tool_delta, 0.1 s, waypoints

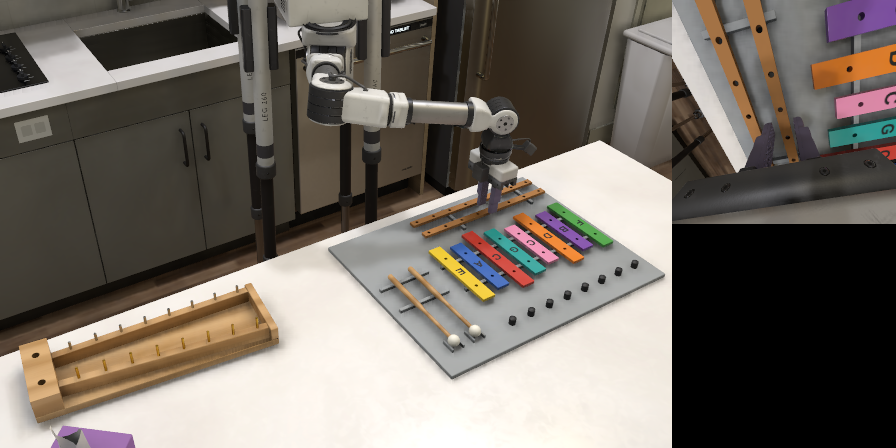R 343 996 1451, -1 100 -1, 51 0 -86, 28. Base. Camera 1041, 0 59 81, 100 0 0

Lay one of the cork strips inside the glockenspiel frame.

R500501515501500500500
